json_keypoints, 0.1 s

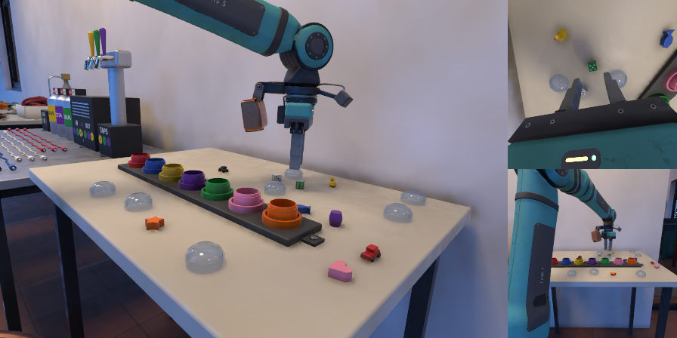R 594 -431 58, 0 1 -100, -96 -29 0, 42. Camera 0 -680 191, 84 50 -23, 52 -86 4
{"arm": {"points": [594.8, -432.7, 178.2, 623.9, -422.5, 58.3, 565.0, -440.5, 58.3]}}

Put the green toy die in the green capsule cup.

{"arm": {"points": [596.5, -441.6, 165.6, 625.9, -432.5, 45.6, 567.1, -450.9, 45.6]}}
